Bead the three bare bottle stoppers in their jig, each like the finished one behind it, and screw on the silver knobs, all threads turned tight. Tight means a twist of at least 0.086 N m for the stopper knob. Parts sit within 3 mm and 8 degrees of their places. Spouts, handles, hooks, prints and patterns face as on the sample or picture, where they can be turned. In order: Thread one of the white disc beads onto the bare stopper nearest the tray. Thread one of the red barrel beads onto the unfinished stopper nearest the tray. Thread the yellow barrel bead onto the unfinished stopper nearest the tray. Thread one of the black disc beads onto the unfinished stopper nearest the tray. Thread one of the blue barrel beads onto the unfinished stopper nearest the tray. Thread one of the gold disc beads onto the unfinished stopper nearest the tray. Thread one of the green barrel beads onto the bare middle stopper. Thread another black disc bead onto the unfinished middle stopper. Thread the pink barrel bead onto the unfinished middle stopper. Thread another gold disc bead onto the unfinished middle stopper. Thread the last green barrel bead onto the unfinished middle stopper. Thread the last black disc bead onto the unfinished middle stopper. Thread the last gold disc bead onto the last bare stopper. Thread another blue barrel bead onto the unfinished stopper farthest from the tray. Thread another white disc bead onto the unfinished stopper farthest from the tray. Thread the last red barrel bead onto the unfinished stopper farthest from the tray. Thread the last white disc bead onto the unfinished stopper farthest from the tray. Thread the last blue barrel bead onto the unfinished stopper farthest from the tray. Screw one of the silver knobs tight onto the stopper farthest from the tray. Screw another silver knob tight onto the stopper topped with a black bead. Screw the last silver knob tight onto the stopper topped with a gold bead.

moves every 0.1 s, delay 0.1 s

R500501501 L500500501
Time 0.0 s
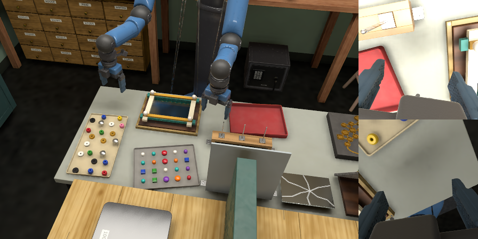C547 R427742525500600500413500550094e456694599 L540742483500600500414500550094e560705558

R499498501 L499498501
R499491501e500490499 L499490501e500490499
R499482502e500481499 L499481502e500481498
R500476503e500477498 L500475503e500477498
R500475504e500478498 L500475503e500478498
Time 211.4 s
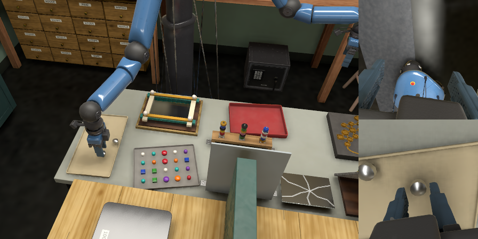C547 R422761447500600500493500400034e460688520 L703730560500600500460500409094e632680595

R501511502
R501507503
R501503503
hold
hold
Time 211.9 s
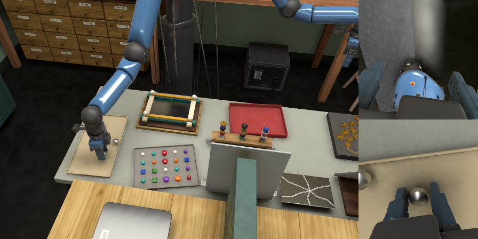C547 R422767447500600500493500400034e460687519 L703730560500600500460500409094e632680595

R501499502500500500483
R501499502
hold
hold
hold
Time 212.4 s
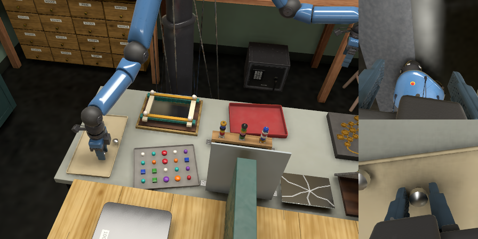C547 R422767447500600500493500400025e460687518 L703730560500600500460500409094e632680595

hold
R501498503
R501493503
R503486502499499500490
R511476502499497500500
R522468503500494500500
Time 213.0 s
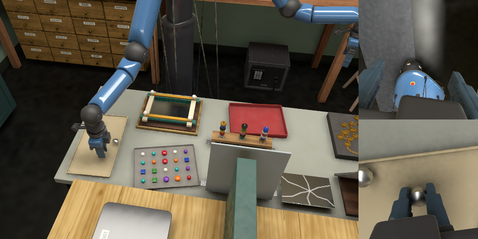C547 R422764447500600500494500400024e460688520 L703730560500600500460500409094e632680595

R533467504500492500500
R542470505500491500500
R548475505501490500500
R551479504501490500500
R551482504500490499500
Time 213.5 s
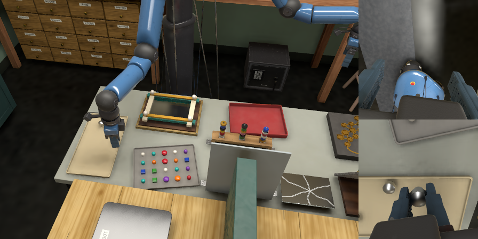C547 R440748448499600500508500400024e470694526 L703730560500600500460500409094e632680595

R552485505500490499500
R553487505500491500500
R553488505500491500500
R553489505501490499500
R552489505500490499500
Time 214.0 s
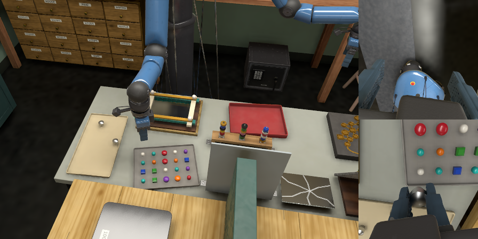C547 R469739450499600499526500403024e480697531 L703730560500600500460500409094e632680595

R553490504500491500500
R553492504500491500500
R553493505500490499500
R553493505500491499500
R553493505500491500500
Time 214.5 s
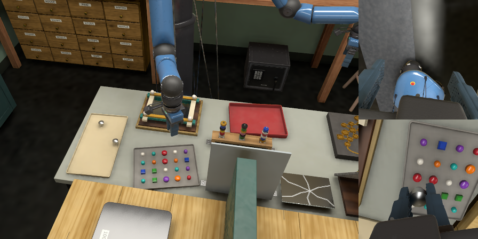C547 R497734451500600500543500410024e488697531 L703730560500600500460500409094e632680595

R553494505500490500500
R553495505500490499500
R553495505500491499500
R553496505500491500500
R553496505500491500500
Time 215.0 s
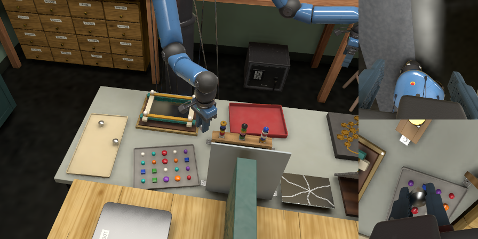C547 R527731453500600500559500419024e499694527 L703730560500600500460500409094e632680595

R553497505500491499500
R553497505500490499500
R553498505500490500500
R553499504499491500500
R553499505499491499500
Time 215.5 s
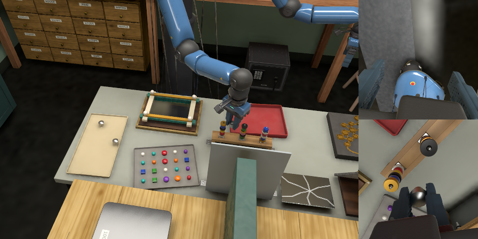C547 R556730454499600500572501431024e513687522 L703730560500600500460500409094e632680595

R552500505500491499500
R549501504500491500500
R544502504500492500500
R531502504499495499500
R518501503499498499500
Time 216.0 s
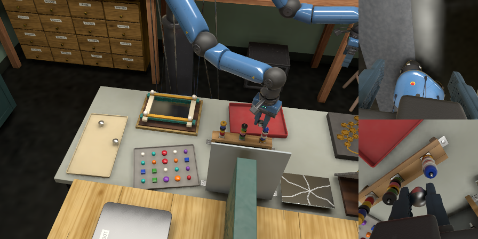C547 R583730456499600500583501444024e530674516 L703730560500600500460500409094e632680595

R507501502
hold
R499500502
hold
hold
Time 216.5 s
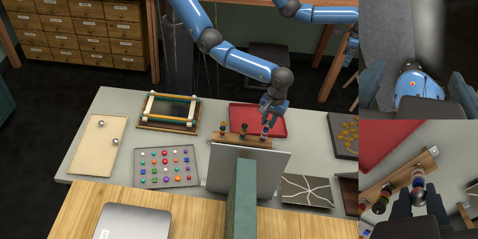C547 R588731456500600500584500446024e533672516 L703730560500600500460500409094e632680595

R500502502
R500504502
R500505502
R500505501
R500505501
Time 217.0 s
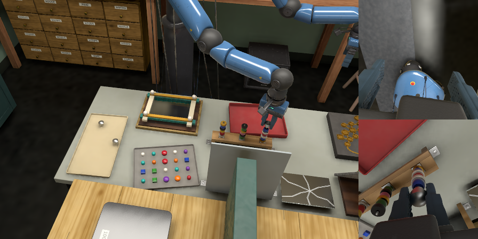C547 R588732456500600500584500446024e533672516 L703730560500600500460500409094e632680595

R499504502
hold
R500501502
hold
hold
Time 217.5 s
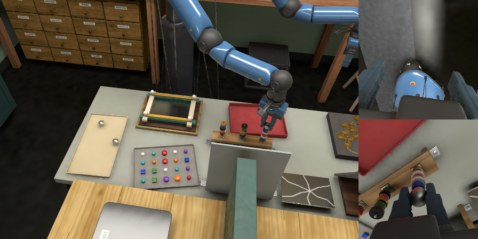C547 R588733456500600500584500446024e533672515 L703730560500600500460500409094e632680595

R500501502500521500500
R500501502500543500500
R500501502500551500500
R500501502500551500500
R500501502500551500500
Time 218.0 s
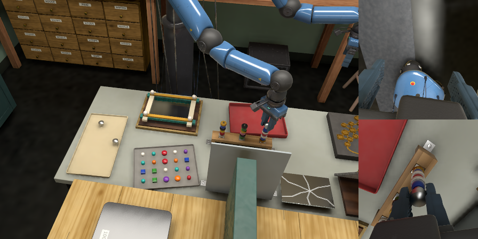C547 R588733456500600500547500412024e533671515 L703730560500600500460500409094e632680595

R500501502500552500500
R500501502500552500500
R500501502500551500500
R500501502500551500500
R500501502500552500500
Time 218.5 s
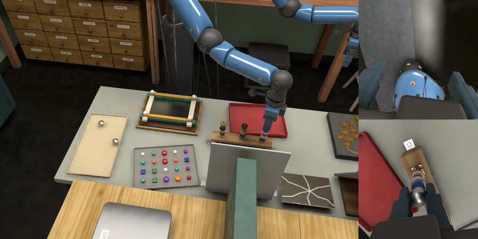C547 R588734456500600500453500412024e533671515 L703730560500600500460500409094e632680595

R500501502500552500500
R500501502500551500500
R500501502500551500500
R500501502500552500500
R500501502500552500500
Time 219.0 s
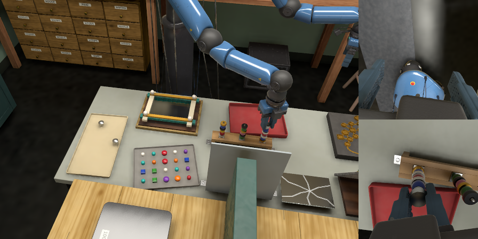C547 R588734456500600500401500489024e533671515 L703730560500600500460500409094e632680595

R500501502500551500500
R500501502500551500500
R500501502500552500500
R500501502500552500500
R500501502500551500500
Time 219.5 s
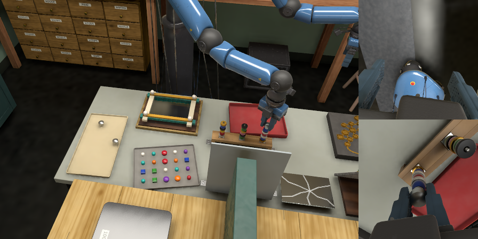C547 R588734456500600500436500577024e533671515 L703730560500600500460500409094e632680595

R500501502500551500500
R500501502500551500500
R500501502500552500500
R500501502500548500500
R500501502500530500500
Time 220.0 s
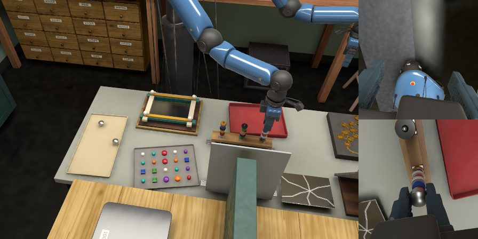C547 R588734456500600500527500596024e533671515 L703730560500600500460500409094e632680595

hold
hold
R500501502500500500500
hold
R500501502500499500510
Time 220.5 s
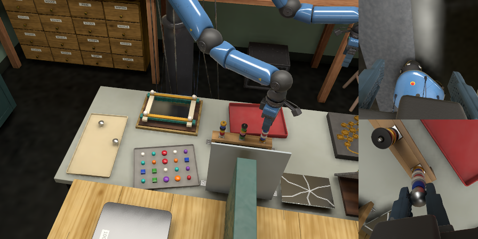C547 R588734456500600500552500585024e533671515 L703730560500600500460500409094e632680595

R500501502500499500507
hold
hold
hold
hold
R500499502500496500500
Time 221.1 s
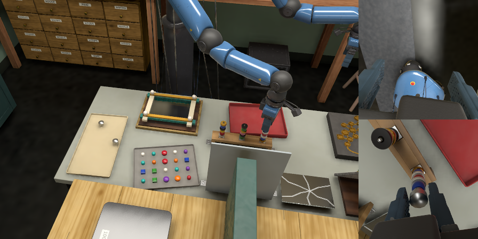C547 R588734456500600500552500586031e533671515 L703730560500600500460500409094e632680595

R500499502500477500500
R500500502500456500500
R500500502500447500500
R500500502500446500500
R500500502500445500500
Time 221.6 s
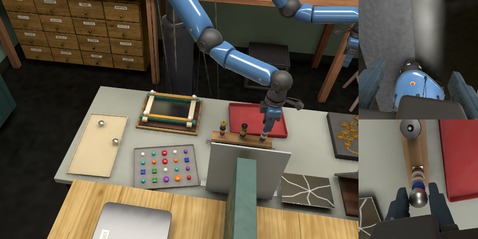C547 R588734456500600500499500600031e533671515 L703730560500600500460500409094e632680595

R500500502500445500500
R500500502500445500500
R500500502500445500500
R500500502500445500500
R500500502500445500500
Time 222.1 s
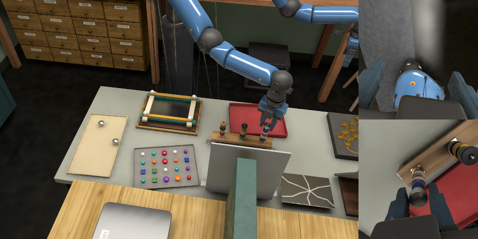C547 R588734456500600500413500550031e533671515 L703730560500600500460500409094e632680595

R500500502500445500500
R500500502500445500500
R500500502500445500500
R500500502500445500500
R500500502500445500500
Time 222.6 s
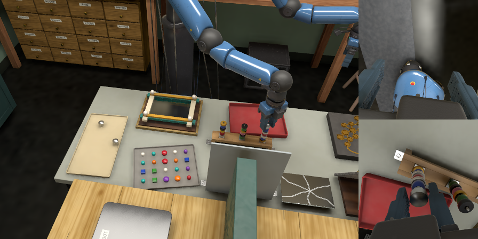C547 R588734456500600500413500451031e533671515 L703730560500600500460500409094e632680595

R500500502500446500500
R500500502500445500500
R500500502500445500500
R500500502499445500500
R500500502499445500500
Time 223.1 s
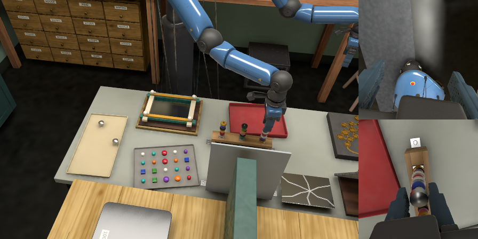C547 R588734456500600500499500400031e533671515 L703730560500600500460500409094e632680595

R500500502500445500500
R500500502500445500500
R500500502500445500500
R500500502500445500500
R500500502500445500500
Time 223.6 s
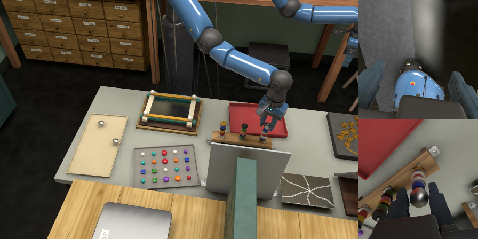C547 R588734456500600500586500449031e533672515 L703730560500600500460500409094e632680595

R500500502500445500500
R500500502499446500500
R500500502499449500500
R500500502500468500500
R500500501500489500500
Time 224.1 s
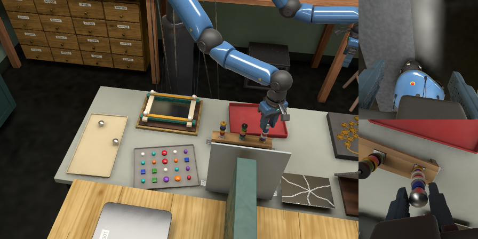C547 R588734456500600500589500546031e533672516 L703730560500600500460500409094e632680595

hold
R500500502500500500483
hold
hold
hold
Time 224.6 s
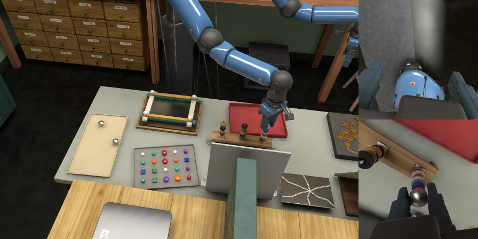C547 R588734456500600500584500554024e533671515 L703730560500600500460500409094e632680595

R500500502500504500500
R500500502500523500500
R500500502500544500500
R500500502500553500500
R500500502500554500500
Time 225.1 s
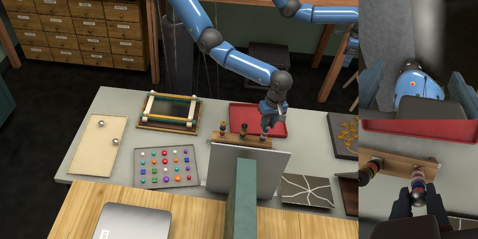C547 R588734456500600500599500513024e533671515 L703730560500600500460500409094e632680595

R500500502500555500500
R500500502500555500500
R500500502500555500500
R500500502500555500500
R500500502500555500500
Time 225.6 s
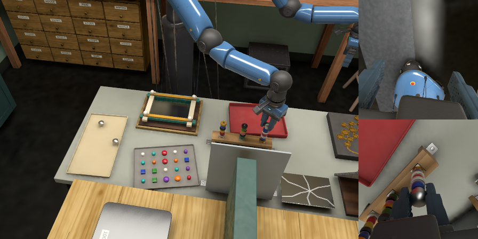C547 R588734456500600500561500421024e533672515 L703730560500600500460500409094e632680595

R500500502500555500500
R500500502500555500500
R500500502500555500500
R500500502500555500500
R500500502500555500500
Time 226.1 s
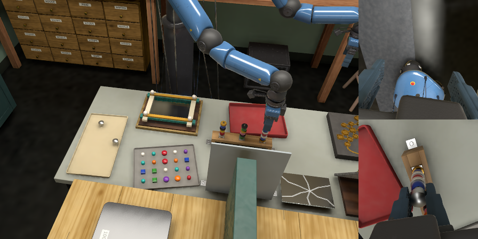C547 R588734456500600500463500407024e533672515 L703730560500600500460500409094e632680595

R500500502500555500500
R500500502500555500500
R500500502500555500500
R500500502500555500500
R500500502500555500500
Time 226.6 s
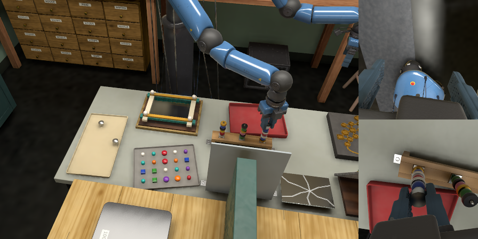C547 R588734456500600500401500485024e533671515 L703730560500600500460500409094e632680595

R500500502500555500500
R500500502500555500500
R500500502500555500500
R500499502500555500500
R500499502500554500500
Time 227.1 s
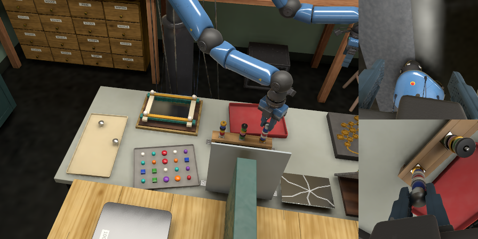C547 R588734456500600500437500578024e533671515 L703730560500600500460500409094e632680595

R500499502500555500500
R500499502499555500500
R500499502499555500500
R500499502499551500500
R500500502500532500500
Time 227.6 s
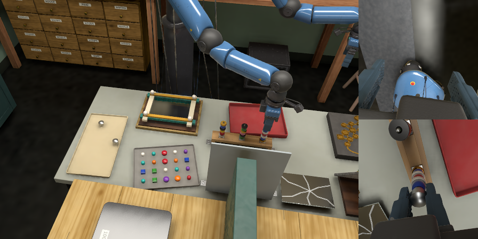C547 R588734456500600500535500594024e533671515 L703730560500600500460500409094e632680595

R500500502500511500500
hold
hold
R500500502500500500510
R500499502500500500507
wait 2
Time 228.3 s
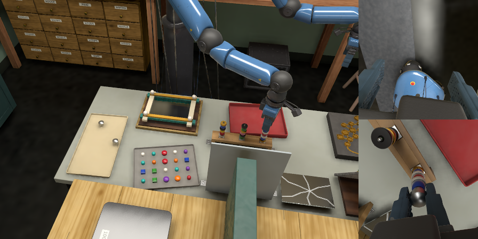C547 R588734456500600500552500586024e533671515 L703730560500600500460500409094e632680595

hold
hold
R500500502499488500500
R500501502499466500500
R500501502500450500500
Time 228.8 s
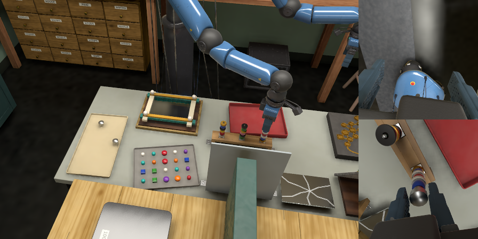C547 R588734456500600500539500592031e533671515 L703730560500600500460500409094e632680595

R500500502500445500500
R500500502500445500500
R499500502500445500500
R500500502500445500500
R500500502500446500500
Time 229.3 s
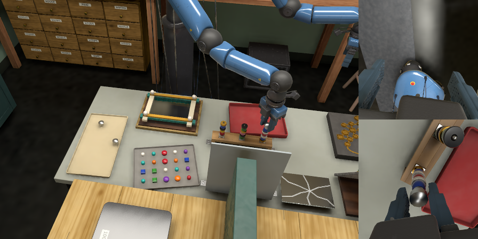C547 R588734456500600500441500581031e533672515 L703730560500600500460500409094e632680595

R500500502500445500500
R500500502499445500500
R500500502499445500500
R500500502500445500500
R500500502500445500500
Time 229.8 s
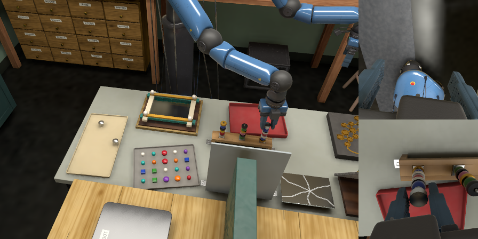C547 R588734456500600500401500490031e533672515 L703730560500600500460500409094e632680595

R500500502500445500500
R500500502500445501500
R500500502500445500500
R500500502500445500500
R500500502499445500500
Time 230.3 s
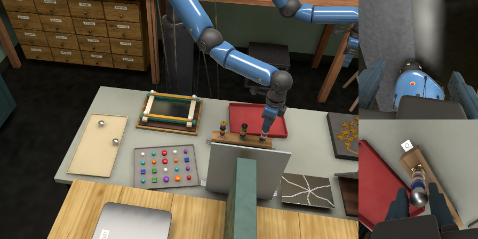C547 R588734456500600501458501409031e533671515 L703730560500600500460500409094e632680595

R500500502499445500500
R500500502500445500500
R500500502500445500500
R500500502500445500500
R500500502500445500500
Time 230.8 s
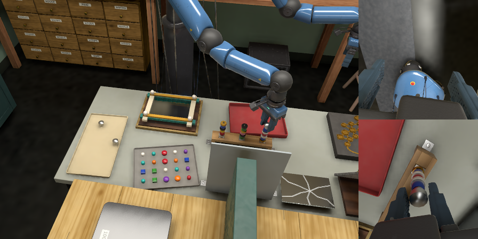C547 R588734456500600500557500418031e533671515 L703730560500600500460500409094e632680595

R500500502500445500500
R500500502499445500500
R500500502499445500500
R500500502500445500500
R500500502500445500500
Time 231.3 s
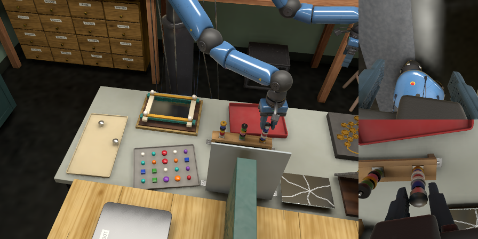C547 R588734456500600500600500508031e533671515 L703730560500600500460500409094e632680595

R500500502500458500500
R500500502500480500500
hold
hold
R500500502500500500483
hold
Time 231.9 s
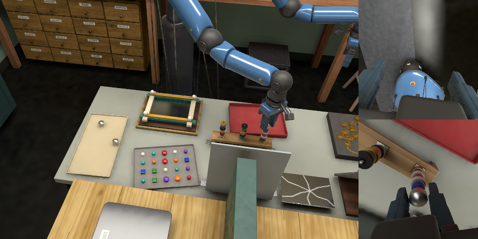C547 R588734456500600500584500554031e533671515 L703730560500600500460500409094e632680595

hold
hold
hold
hold
R500500502499513500500
R500500502499535500500
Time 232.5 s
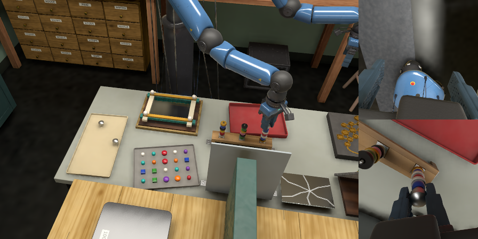C547 R588734456500600500584500554024e533671515 L703730560500600500460500409094e632680595

R500500502500549500500
R500500502500554500500
R499500502500555500500
R499500502500555500500
R500500502500555501500
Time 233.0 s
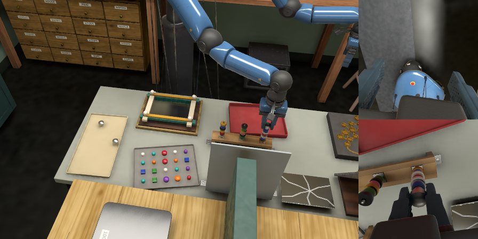C547 R588734456501600500596499472024e532672515 L703730560500600500460500409094e632680595

R500500502500555501500
R500500502500555500500
R499500502500555500500
R500500502500555500500
R500500502500555500500
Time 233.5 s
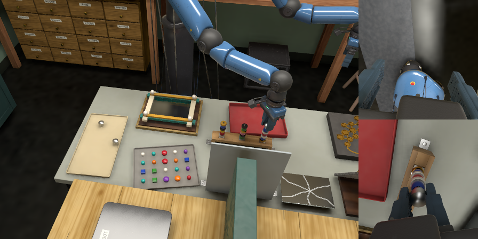C547 R588734456500600500524500403024e533672515 L703730560500600500460500409094e632680595

R500499502500555500500
R500499502501555500500
R500500502501555500500
R500499503500555500500
R500499503500555500500
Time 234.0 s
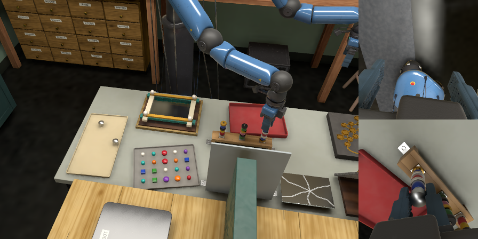C547 R588734456500600500428500430024e533671515 L703730560500600500460500409094e632680595

R500500503500555500500
R500500502500555500500
R500499502500555500500
R500499502500555499500
R500499502500555499500
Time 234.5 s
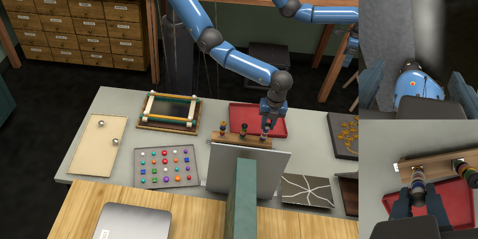C547 R588734456500600500404500527024e533671515 L703730560500600500460500409094e632680595

R500499502500555500500
R501499502500555500500
R501500502499555500500
R500500502499555500500
R500499502500554500500
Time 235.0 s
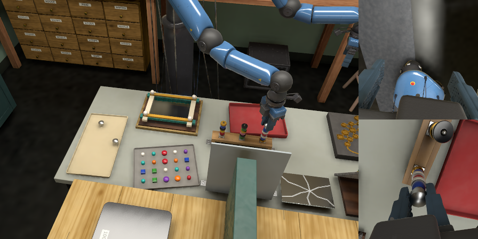C547 R588734456500600500474500597024e533671515 L703730560500600500460500409094e632680595

R500499502500555500500
R500499502499543500500
R500500502499520500500
R500500502500505500500
hold
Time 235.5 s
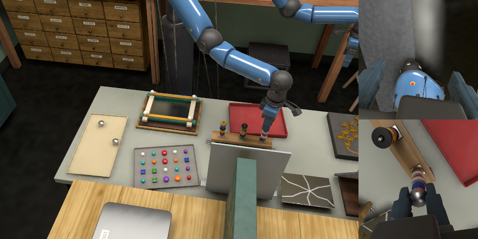C547 R588734456500600500551500586024e533671515 L703730560500600500460500409094e632680595

hold
R500499502500500500510
R500499502499500500507
hold
hold
R500500502500500500500
